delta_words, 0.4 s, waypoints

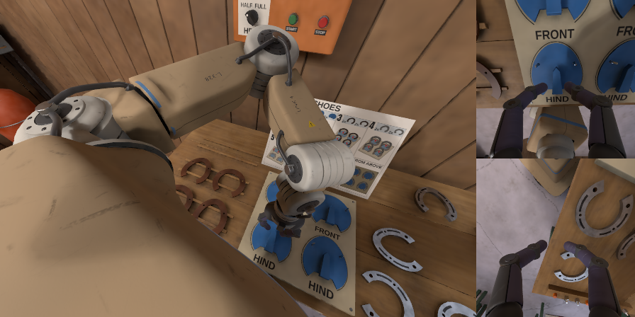R 423 502 -125, 0 100 0, 11 0 99, 27, tips 0 -22 146, 0 21 146. L 105 510 150, -1 100 0, 91 1 -41, 27, tips 0 22 146, 0 -21 147. Base. Head 49 51. Camera 599, 0 78 63, 100 0 0

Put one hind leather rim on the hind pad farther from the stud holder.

R away 1 tipaway 0 close 1t500501499i500499500 L right 0 tipright 1 open 100t500567491i500432492 B500500500
